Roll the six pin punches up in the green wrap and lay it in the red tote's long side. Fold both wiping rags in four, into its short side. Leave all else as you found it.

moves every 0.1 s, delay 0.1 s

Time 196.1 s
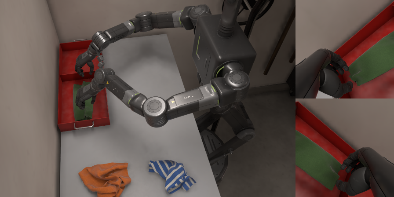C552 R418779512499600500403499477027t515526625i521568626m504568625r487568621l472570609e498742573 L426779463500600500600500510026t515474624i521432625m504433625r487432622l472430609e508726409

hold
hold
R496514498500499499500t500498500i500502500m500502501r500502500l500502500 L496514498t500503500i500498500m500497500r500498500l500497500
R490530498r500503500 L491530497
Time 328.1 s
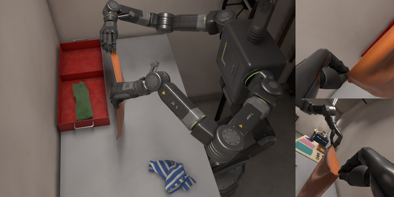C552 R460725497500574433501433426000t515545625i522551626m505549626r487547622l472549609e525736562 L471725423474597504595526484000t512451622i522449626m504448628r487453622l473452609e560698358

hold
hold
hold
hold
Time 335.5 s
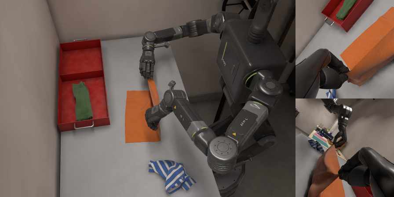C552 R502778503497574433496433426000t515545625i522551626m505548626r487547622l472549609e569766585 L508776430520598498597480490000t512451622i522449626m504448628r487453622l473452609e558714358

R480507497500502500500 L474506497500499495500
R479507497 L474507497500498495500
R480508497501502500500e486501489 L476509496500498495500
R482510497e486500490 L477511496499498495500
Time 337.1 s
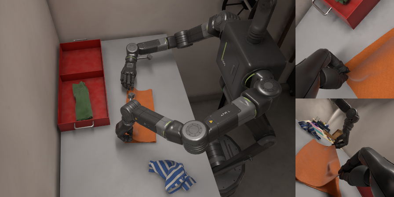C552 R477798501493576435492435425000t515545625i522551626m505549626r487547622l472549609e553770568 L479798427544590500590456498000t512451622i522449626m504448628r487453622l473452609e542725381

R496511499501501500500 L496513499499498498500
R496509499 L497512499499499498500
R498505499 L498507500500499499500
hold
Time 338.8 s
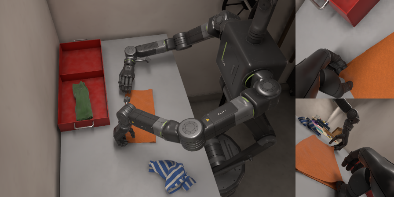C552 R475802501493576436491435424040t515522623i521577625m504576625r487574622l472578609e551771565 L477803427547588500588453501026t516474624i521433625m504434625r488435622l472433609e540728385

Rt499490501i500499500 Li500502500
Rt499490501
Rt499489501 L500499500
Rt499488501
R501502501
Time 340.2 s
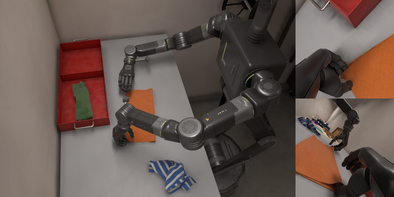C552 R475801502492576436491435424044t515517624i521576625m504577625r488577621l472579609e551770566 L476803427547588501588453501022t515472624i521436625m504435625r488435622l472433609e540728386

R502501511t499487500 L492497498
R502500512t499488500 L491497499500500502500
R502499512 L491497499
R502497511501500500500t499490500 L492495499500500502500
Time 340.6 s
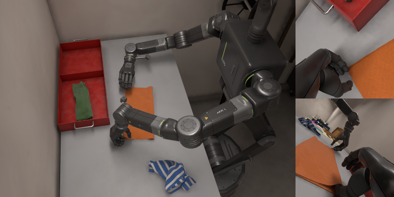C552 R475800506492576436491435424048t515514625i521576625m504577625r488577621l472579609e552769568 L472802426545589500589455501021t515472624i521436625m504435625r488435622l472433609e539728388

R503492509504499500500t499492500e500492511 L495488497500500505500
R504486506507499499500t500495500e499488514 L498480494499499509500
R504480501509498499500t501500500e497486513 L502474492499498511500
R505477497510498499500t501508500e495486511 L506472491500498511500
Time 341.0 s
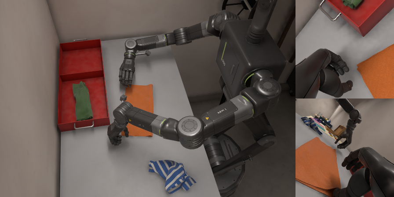C552 R476796509494581442492442419054t514507625i521576625m504576625r488577621l472579609e552765573 L470796425536593500593464502021t515472624i521436625m504435625r488435622l472433609e541724383

R506479491510498500500t501509500e493487509 L513472489500498511500
R506481485511498500500t500508500 L519471486499497511500e519481467
R509486477512497500500 L526471483499496511500e526482463
R510488471512497500500 L532472481499496510500e530484463
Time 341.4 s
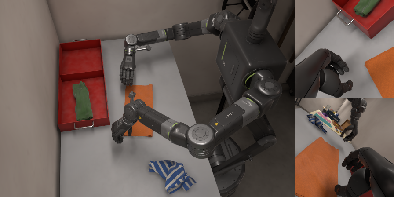C552 R478790504497589455494455411045t515516625i521576625m504576625r488577621l472579609e549761576 L476785420520598501598480506021t515472624i521436625m504435625r488435622l472433609e549717369

R511490468512497500500 L536473479499496509500e534487464
R511492467512498499500 L536474479499497509500e535488467
R511491468511498500500 L535472479499497509500
R511494468511497500500 L536474480499496509500
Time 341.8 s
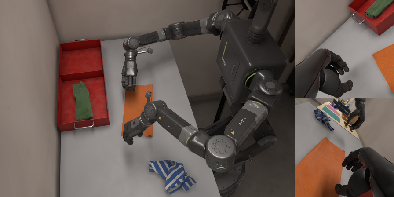C552 R482787491499596471497471404044t515517625i521576625m504576625r488577621l472579609e543758572 L489774411506600500599494512021t515472624i521436625m504435625r488435622l472433609e563712354

R510494469510497500500 L536475481499496510500
R510499470510498500500 L537481483499496510500
R510503470509498500500 L538484483498496509500
R510505471508498501500 L538486485498496509500
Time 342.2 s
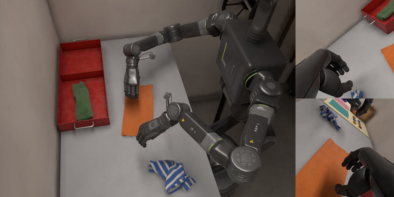C552 R485786479500599485500485401044t515517625i521576625m504576625r488577621l472579609e536756564 L503766403492600499598508518021t515472624i521436625m504435625r488435622l472433609e579711345

R509506472508498501500 L539486485497495510500
R509505474507499501500 L537487486497495509500
R506502483504499500500 L524492491499497506500
L510497497
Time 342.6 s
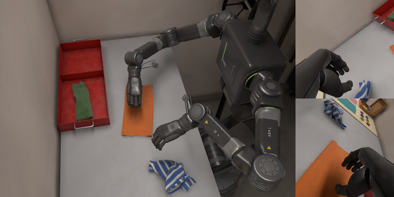C552 R489789469500600494502494400044t515517625i521576625m504576625r488577621l472579609e532756556 L516761397480598495595521523021t515472624i521436625m504435625r488435622l472433609e594712339

hold
R499500503500500500500
R500500502
hold
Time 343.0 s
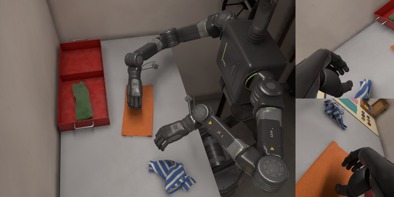C552 R488789469500600495503495400044t515517625i521576625m504576625r488577621l472579609e532756555 L516761397480598495595521523021t515472624i521436625m504435625r488435622l472433609e595712339

hold
R502499501
R502499501
hold
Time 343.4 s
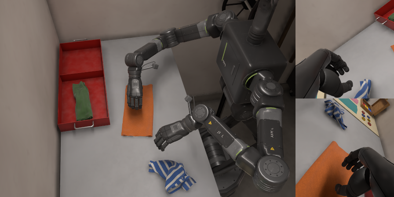C552 R489789469500600495503495400044t515517625i521576625m504576625r488577621l472579609e532756555 L516761397480598496595521523021t515472624i521436625m504435625r488435622l472433609e595712339

hold
R500510504501501500500t500497500i500503500m500503500r500503500l500503500
R499520507501503500500t500495500i500505500m500505500r500505500l501504500
R499527509501503500500
R499525509501503500500l500502500
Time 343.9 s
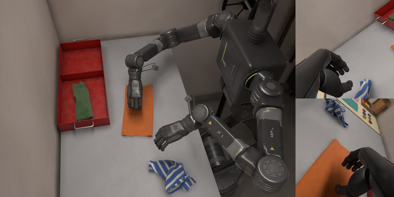C552 R488794471500600496500496400051t515514625i521580625m504580625r488580622l473582609e534758556 L516761397480598496595521523021t515472624i521436625m504435625r488435622l472433609e595712339

R500520507
R500515504501502500500
R500510501
R500509500
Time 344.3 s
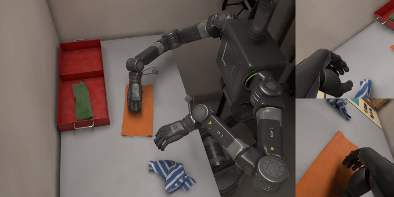C552 R488802473500600497497497400054t515512625i521581625m504581625r488582621l472583609e536760557 L516761397480598496595521523021t515472624i521436625m504435625r488435622l472433609e595712339

R501508500
R501508501
hold
hold
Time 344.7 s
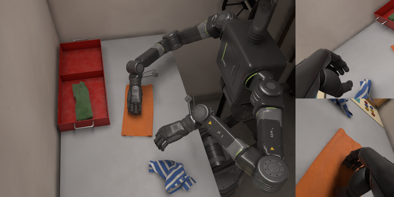C552 R488805473500600497497497400054t515512625i521581625m504581625r488582621l472583609e536761556 L516761397480598496595521523021t515472624i521436625m504435625r488435622l472433609e595712339

hold
Rt501503500i500497500m500497500r500497500l500496500
R501502501t501505500i500495500m500495500r500495500l500494500
Ri500495500m500495500l500494500
Rt500505500i500495500m500495500r500495500l500494500
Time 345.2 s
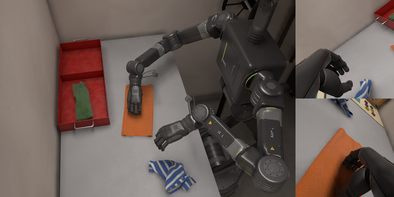C552 R488805473500600498497498400050t515513625i521578625m504578625r488578622l472579609e536761556 L516761397480598496595521523021t515472624i521436625m504435625r488435622l472433609e595712339

Ri500495500m500495500r500495500l500494500
Rt500505500i500495500m500495500r500495500l500494500
Ri500495500m500495500r500495500l500495500
Rt501506500i500495500m500495500r500495500l500495500
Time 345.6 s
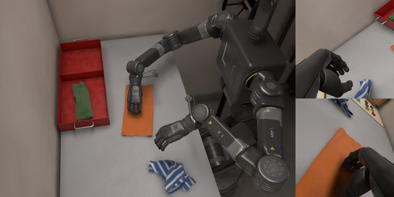C552 R488805473500600498497498400042t514515625i521572625m504572625r488573622l472572609e536761556 L516761397480598496595521523021t515472624i521436625m504435625r488435622l472433609e595712339

Rt501506500i500496500m500495500r500495500l500495500
Rt501506500i500496500m500495500r500495500l500495500
Rt500507500i500495500m500495500r500495500l500495500
Rt500508500m500495500r500495500l501495500
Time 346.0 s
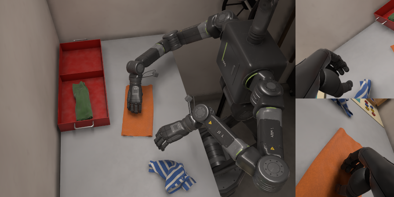C552 R488805473500600498497498400033t515518625i521566625m504566626r488566622l472566609e536761556 L516761397480598496595521523021t515472624i521436625m504435625r488435622l472433609e595712339

Ri500495500m500495500r500495500l501495500
Rt500509499i500495500m500495500r500495500l500495500
Rt501509499i500495500m499495500r500495500l500495500 L500499501
Ri500495500m499494500r500495500l500495500
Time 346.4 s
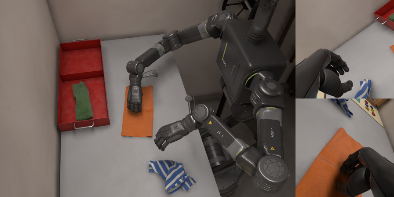C552 R488805473500600498497498400020t514524625i521560625m504560626r488560622l472559609e536761556 L516761397480598496595521523021t515472624i521436625m504435625r488435622l472433609e595712339

Rt501506500i500495500m500494500r500495500l500495500
Rt500506500i500495500m500494500r500495500l500495500
Rt500506500i500495500m500494500r500495500l500495500
Rt500507500i500494500m500494500r500495500l500495500
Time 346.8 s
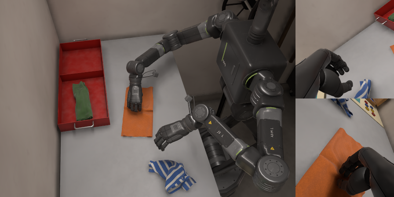C552 R488805473500600497497497400008t515530625i521555626m504553626r488554622l472553609e536761556 L516761397480598496595521523021t515472624i521436625m504435625r488435622l472433609e595712339

Rt500507499i500494499m500494499r500495500
Rt500508499i500494498r500495500
Rt501508499
Rt501509498m501498499
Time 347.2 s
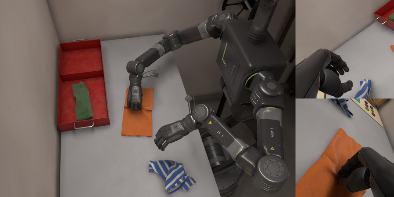C552 R488805473500600497497497400000t514535625i521549625m504547626r488548622l472549609e536761556 L516761397480598496595521523021t515472624i521436625m504435625r488435622l472433609e595712339

Rt503524490i498488495m501493496
Rt505537481i497480491m501489494
Rt506540477i497477488m501488493
R500501500
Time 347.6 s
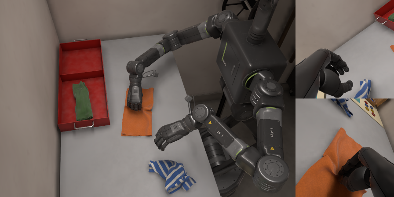C552 R488805473500600497497497400000t515538624i521549625m505547625r488547622l472549609e536761556 L516761397480598496595521523021t515472624i521436625m504435625r488435622l472433609e595712339

Ri497477488
R501501500
R501501500t506538478
R501501499
hold
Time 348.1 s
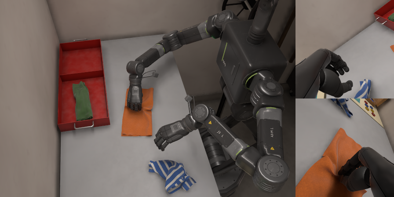C552 R488805472500600497497497400000t515539624i521549625m505547625r488547622l472549609e536762556 L516761397480598496595521523021t515472624i521436625m504435625r488435622l472433609e595712339

hold
R500501500
hold
R500501499
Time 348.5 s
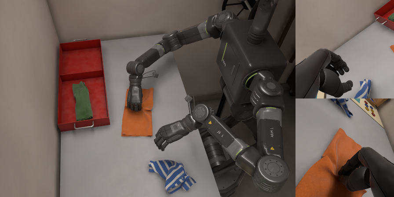C552 R488805472500600497497497400000t515539624i521549625m505547625r488547622l472549609e536762555 L516761397480598496595521523021t515472624i521436625m504435625r488435622l472433609e595712339

hold
hold
R501501500
R501501499
hold
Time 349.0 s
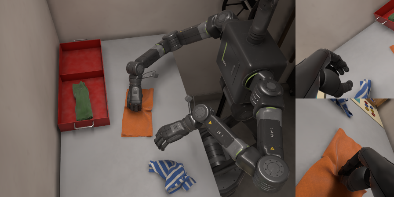C552 R488805471500600497497497400000t515539624i521549625m505547625r488547622l472549609e536762555 L516761397480598496595521523021t515472624i521436625m504435625r488435622l472433609e595712339

hold
R501501500
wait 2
R501496500
R501491501
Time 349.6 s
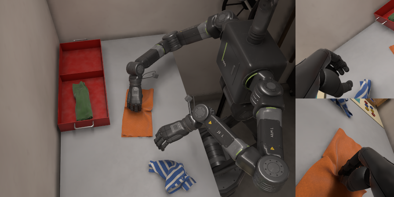C552 R488805471500600497497497400000t515539624i521549625m505547625r488547622l472549609e536761555 L516761397480598496595521523021t515472624i521436625m504435625r488435622l472433609e595712339

R500486501
R500485501
R501485501
R501486501
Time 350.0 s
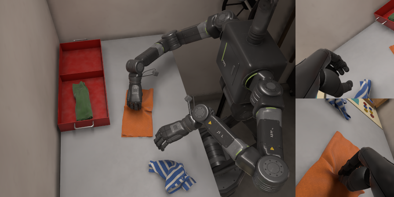C552 R488800471500600497497497400000t515539624i521549625m505547625r488547622l472549609e535760555 L516761397480598496595521523021t515472624i521436625m504435625r488435622l472433609e595712339

R500486501
R500486501
R501486501e496492502
R501486501
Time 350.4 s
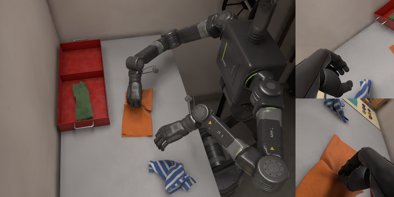C552 R488795471500600497497497400000t515539624i521549625m505547625r488547622l472549609e533758556 L516761397480598496595521523021t515472624i521436625m504435625r488435622l472433609e595712339

R501490501
hold
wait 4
R499499501
hold
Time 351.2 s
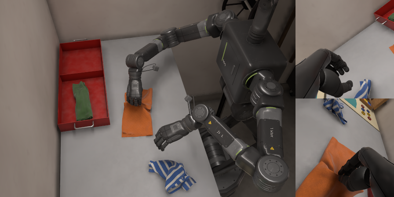C552 R488793471500600497497497400000t515539624i521549625m505547625r488547622l472549609e533756556 L516761397480598496595521523021t515472624i521436625m504435625r488435622l472433609e595712339

hold
hold
hold
R501504501
R501508501
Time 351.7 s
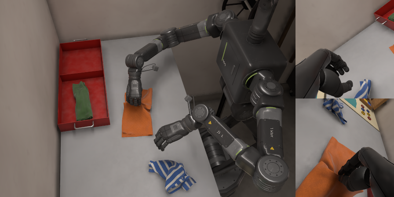C552 R488793471500600497497497400000t515539624i521549625m505547625r488547622l472549609e533756556 L516761397480598496595521523021t515472624i521436625m504435625r488435622l472433609e595712339

R501512501
R501511501
R501512501
R501511501
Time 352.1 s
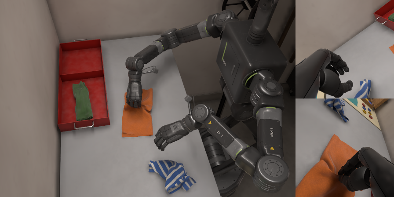C552 R488798471500600497497497400000t515539624i521549625m505547625r488547622l472549609e534758556 L516761397480598496595521523021t515472624i521436625m504435625r488435622l472433609e595712339

R501511501
R500511501
R500512501
R501511501
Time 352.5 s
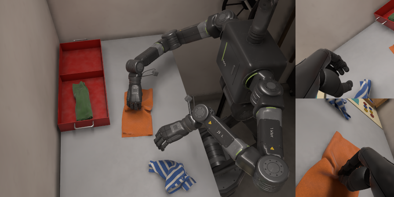C552 R488803471500600497497497400000t515539624i521549625m505547625r488547622l472549609e535760555 L516761397480598496595521523021t515472624i521436625m504435625r488435622l472433609e595712339

R501506501
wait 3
Rt505537479r500501500
Rt503523489i499490495m499500497r499510502l497509502
Rt500492500i500518502m499524502r498524502l499520503
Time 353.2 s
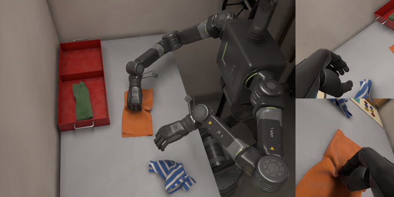C552 R488805471500600497497497400000t515539624i521549625m505547625r488547622l472549609e535761555 L516761397480598496595521523021t515472624i521436625m504435625r488435622l472433609e595712339

Rt500469501i500536501m499534501r500532501l499532501
Rt500463502i499531500m501530501r500530498l501527499
Rt500473500i499521498m501515498r501518498l501517498
Rt500490499i499508498m500509498l502510498
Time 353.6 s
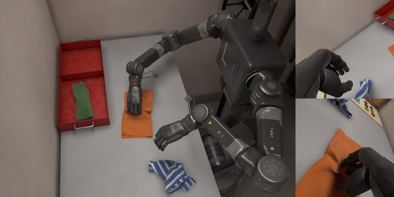C552 R488805471500600497497497400054t515511625i522581626m504580626r487582623l470581611e535761555 L516761397480598496595521523021t515472624i521436625m504435625r488435622l472433609e595712339

Rt500499499m500505499r501503499
hold
hold
hold
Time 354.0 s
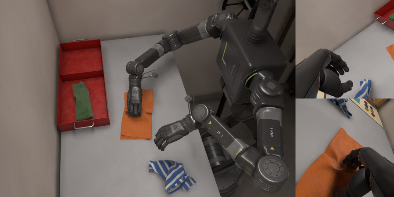C552 R488805471500600497497497400063t515507624i521586625m504586625r488587621l472589609e535761555 L516761397480598496595521523021t515472624i521436625m504435625r488435622l472433609e595712339

R500498501
hold
R501497501
hold
R501498501
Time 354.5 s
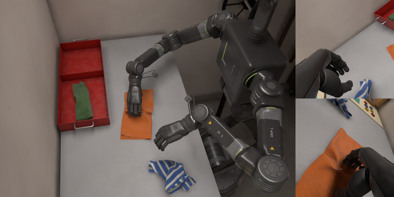C552 R488804471500600497497497400063t515507624i521586625m504586625r488587621l472589609e535761555 L516761397480598496595521523021t515472624i521436625m504435625r488435622l472433609e595712339

R500498501
hold
R500497500
hold
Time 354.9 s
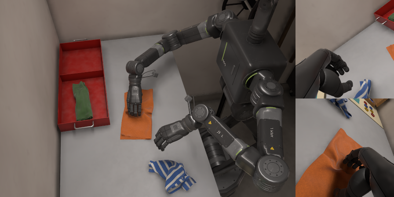C552 R488804471500600497497497400063t515507624i521586625m504586625r488587621l472589609e535760555 L516761397480598496595521523021t515472624i521436625m504435625r488435622l472433609e595712339

R501498501
hold
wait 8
R501501501
R501503501
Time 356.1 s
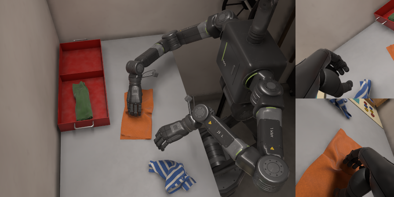C552 R488804471500600497497497400063t515507624i521586625m504586625r488587621l472589609e535760555 L516761397480598496595521523021t515472624i521436625m504435625r488435622l472433609e595712339

R500505501
R500505500
hold
hold
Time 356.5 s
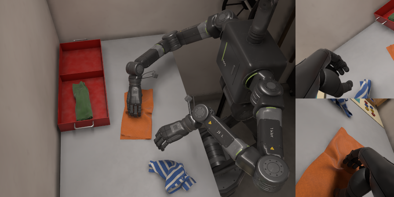C552 R487805471500600497497497400064t515507624i521586625m504586625r488587621l472589609e535761555 L516761397480598496595521523021t515472624i521436625m504435625r488435622l472433609e595712339

hold
R501500500t500496501i500504501m500505501r500504500l500504499
R501500499t501489500i500510500m500510500r500510500l500509497
R501500498t501486500i500510500m500510500r500510500l500509497
R501500498t501487500
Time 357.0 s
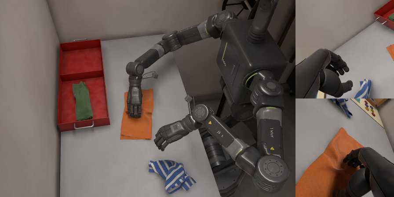C552 R488805470500600498497498400081t515499624i521595625m504594625r488596621l472596607e535761554 L516761397480598496595521523021t515472624i521436625m504435625r488435622l472433609e595712339

R500500498t500491499m500503500
R500500498
R500500498t500498499m500501500
R501500498t500506501i500497500m500498500r500496500l500498501
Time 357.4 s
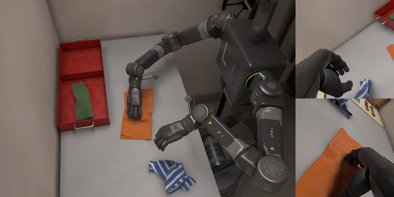C552 R488806469500600497497497400092t515490623i521597625m504597625r488597621l472597606e535761553 L516761397480598496595521523021t515472624i521436625m504435625r488435622l472433609e595712339

R501500498t500515503i500494501m500496500r500494500l500496502
R501499498t500520503i500491501m500494500r500494500l500496502
Rt500514502i500494501m500496500r500496500l500497501
Rt500506500i500498500r500497500l500498501
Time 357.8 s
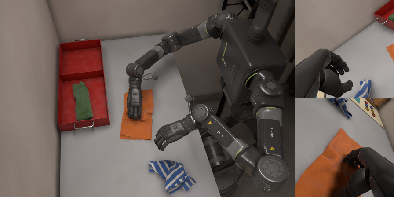C552 R488805468500600498497498400071t515504626i521589626m504592625r488591621l472592608e535761552 L516761397480598496595521523021t515472624i521436625m504435625r488435622l472433609e595712339

R500501500t500500499r500497500l500498501
Rt500498499i500502499
Rr500497500l500498500
Ri500500499m500499500l500498500
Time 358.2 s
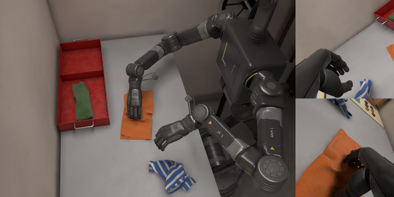C552 R488805468500600498497498400073t515502625i521590626m504592625r488588621l473589609e535761552 L516761397480598496595521523021t515472624i521436625m504435625r488435622l472433609e595712339

R500495501m500498500r500497500l500498500
R500485501t500499500
R500475504l500499500
R501471508t500495499i500507500m500507500r500512500l500510497
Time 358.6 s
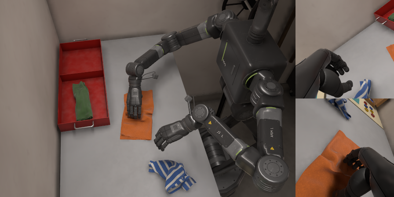C552 R487800468500600497497497400073t515502625i521589625m504590625r488585621l473587609e534759553 L516761397480598496595521523021t515472624i521436625m504435625r488435622l472433609e595712339

R501474517500499500500t500495499i500508500l500511496
R501478528t500495500
R500482538
R500486542500499500500m500501500r500501500
